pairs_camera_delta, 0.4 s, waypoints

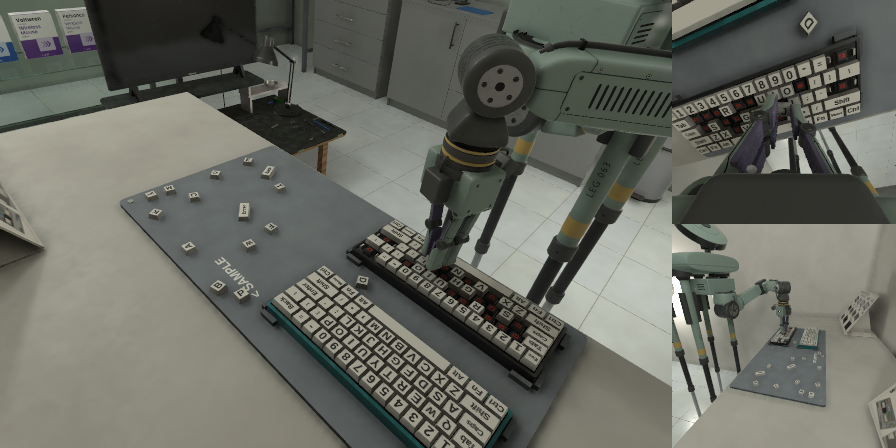R 143 37 570, -8 78 62, -45 -59 67, 16. Camera 440, 8 -78 -62

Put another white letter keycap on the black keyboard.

position x=+16 y=+12 z=-10 rotation rx=+1.6 ry=-14.2 rz=-11.3 grip=-3
